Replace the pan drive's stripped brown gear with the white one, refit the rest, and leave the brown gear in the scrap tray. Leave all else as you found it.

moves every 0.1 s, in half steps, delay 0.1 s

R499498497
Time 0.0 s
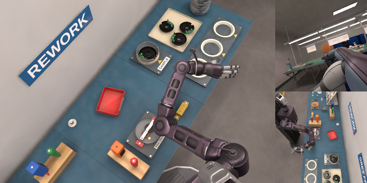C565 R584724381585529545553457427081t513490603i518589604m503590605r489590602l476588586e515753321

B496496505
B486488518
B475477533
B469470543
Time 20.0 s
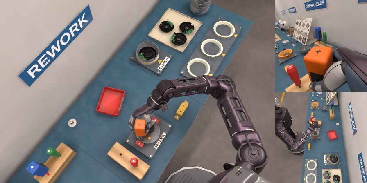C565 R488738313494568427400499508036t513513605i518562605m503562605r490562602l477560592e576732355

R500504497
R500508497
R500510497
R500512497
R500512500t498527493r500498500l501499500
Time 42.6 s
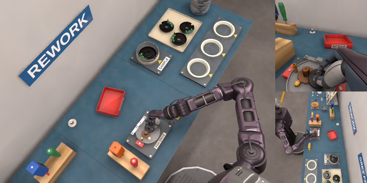C565 R498779328465579449418500557003t513528604i513549605m506537558r492533552l482533548e598736354

R501496498
R500486497m500500497r500501498l500501498
R500472497
R500464497
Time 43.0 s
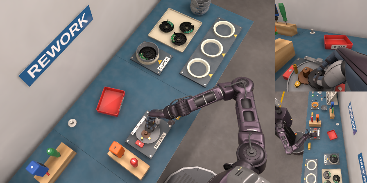C565 R498777328465579450418500557003t513528604i513550606m506537555r492534550l482534545e598736355

R498464499
R488466509500502500500
R473472522500504500500t501507498i501492497m500501499r500501499l500501499e481484505
R450490545500508500500e462488506
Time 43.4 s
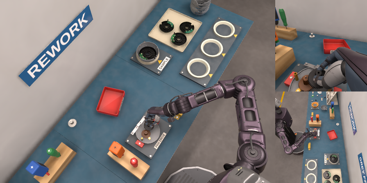C565 R497770330465579450418500558003t513528604i513550606m506537555r492534549l482534545e597733355

R433506564500510500500
R424514573502512501500
R424518573502514501500
R437524562502512501500
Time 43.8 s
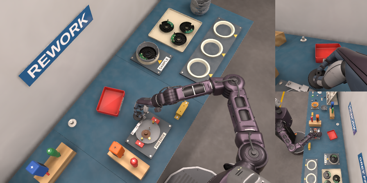C565 R483771344461579453423500563004t513527604i513549605m506538554r492535548l482535544e587732356

R451532548502508501500
R472544526500506500500
R491554508
R500558500e492524494
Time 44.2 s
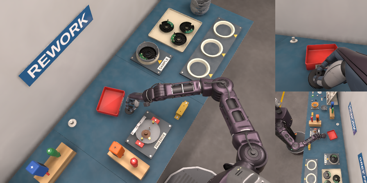C565 R474779352459579454426500567004t513527604i513549605m506538554r492535548l482535544e577736355

R501554498e494518495
R500538497
R500520497
hold
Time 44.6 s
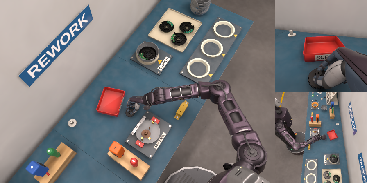C565 R474789352458579454426500568004t513527604i513549605m506538554r492535548l482535544e575740354

hold
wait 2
Rt501506499i501495499
Rt500502500i500498500
Rt500499500i500501500
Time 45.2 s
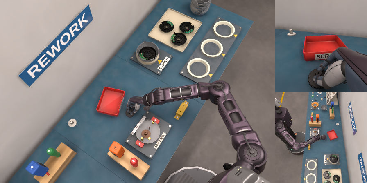C565 R474789352458579454426500568004t513527604i513549605m506538554r492535548l482535544e575740354

Rt500497500i500503500
Rt500495499i500505499
Rt500493500i499508500m500500503r500500502l500500501
Rt500496500m500499506r500500503l500498504
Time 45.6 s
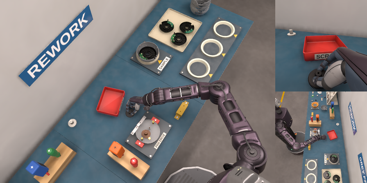C565 R474789352458579455426500568008t513524604i513553605m506538554r492535548l482535544e575740354

Rm500500504r500499503l500499503
R500496497i500501500m500501503r500500502
R500476497m500500502r500500502l500500501
R502454497l500500501
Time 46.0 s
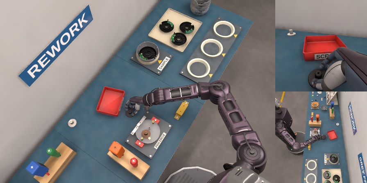C565 R474789352458579455426500568016t512520604i512559606m506537559r492534552l481534547e575740354

R505446494m499500502r500500502l500500501
R507446485500498500500t500498500i500502500r500499503l501499502
R518454466501496498500l501499502
R533460447500492500500i500501500m500500501
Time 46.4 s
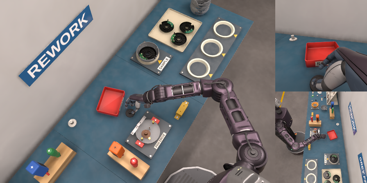C565 R475779351458579454426500567016t512520604i513560606m505537561r492534554l482533549e577736355

R543468432500490500500
R549476424500490500500m500499501
R548488421500490500500
R547496423500490500500e533498500
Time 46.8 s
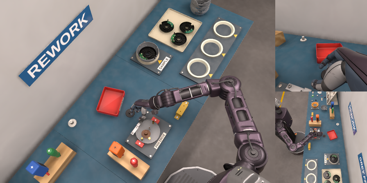C565 R483773339461579453422500563018t512518604i513561606m505537562r492534556l482533550e585734356

R545504426500490500500
R540508435500490500500
R525516461
R508524483
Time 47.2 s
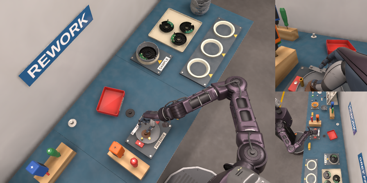C565 R493773324464579450418499558018t512518604i513561606m505536562r492534556l482533550e591735355

R501528496
R498526499
R498516499
hold
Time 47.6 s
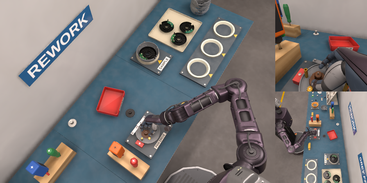C565 R494778322465579450418499557018t512518604i513561606m505536562r492534556l482533550e592738355

hold
Rt500504500i500494500
hold
Rt500504500i500494499
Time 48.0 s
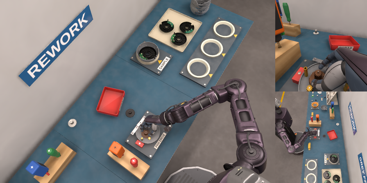C565 R494779322465579450418499557014t512520604i513558606m505536562r492534556l482533550e592739355

Rt500504500i500494499
Ri500495500
Rt500503500
Rt500504500i500496500
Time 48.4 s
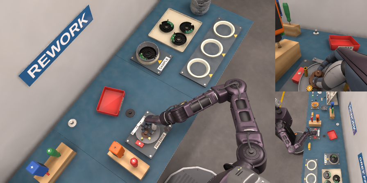C565 R494779322465579450418499557007t513524604i513551605m505536562r492534556l482533550e592739355

Rt500504500i501495500
Rt500501499i500497499
Rt501506498i501493497m500500498r500500498l500500499
Rt501507498i501492497m500500497l500500498
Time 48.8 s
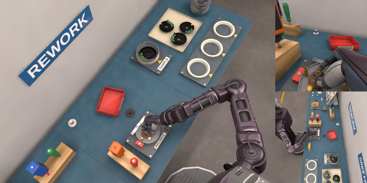C565 R494779322465579450418499557005t512525604i513550606m505536562r492534556l482533550e592739355

Rr500500497
Rt501507498m500500497l501500498
Rr500500498l501501498
Rm500500497r500500498
R501498498r500500498l500500498
R500488497
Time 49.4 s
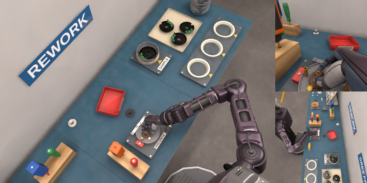C565 R494779322465579450418499557004t513526604i513549605m505537557r492534551l483534546e592739355

R500476497m500500498r500501498l500500498
R500470497
R500470497
R500472497
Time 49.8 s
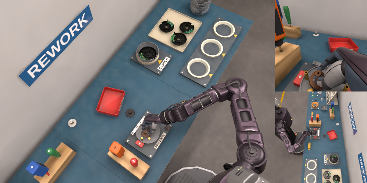C565 R494774322465579450418499557004t513526604i513549605m505537555r492535549l482533544e592737355

R498472499m500501499r499501499l500501500
R490468507
R477470520500504500500
R455484541500508500500e468486503
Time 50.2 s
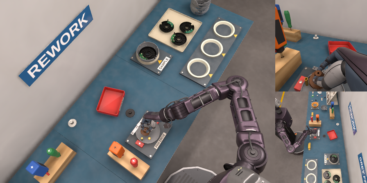C565 R492768323465579450418499557005t513526604i513549605m505538554r491535548l482534544e591734356

R437498562500510500500e458488503
R427506572500512500500
R427508572500512500500
R427508572500512500500
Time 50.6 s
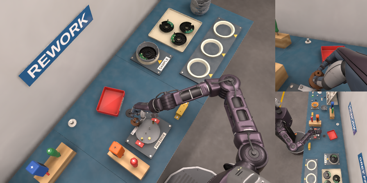C565 R479768336461579452422500563005t513526604i513549605m505538554r491535548l482534544e582732356

R427506572502512501500
R427506572502514501500
R427508572502514501500
R425508571502514501500e420500476
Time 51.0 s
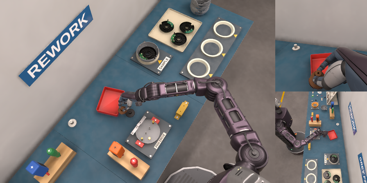C565 R464769352457579455428500569005t513526604i513549605m505538554r491535548l482534544e569733354

R429510569502512501500e415502470
R439516559503510500500e423508463
R453526545503510500500e431516462
R473540525e455520470
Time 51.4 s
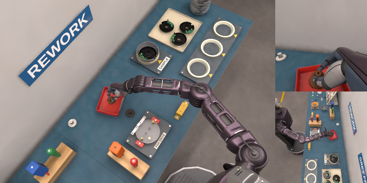C565 R450772366454579459433500574005t513526604i513549605m505538554r491535548l482534544e552734348

R491554508
R500556500
R501550498
R500534497
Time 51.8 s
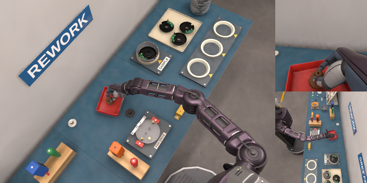C565 R448783368453579460435500576005t513526604i513549605m505538554r491535548l482534544e545739343

R500520497
hold
hold
hold
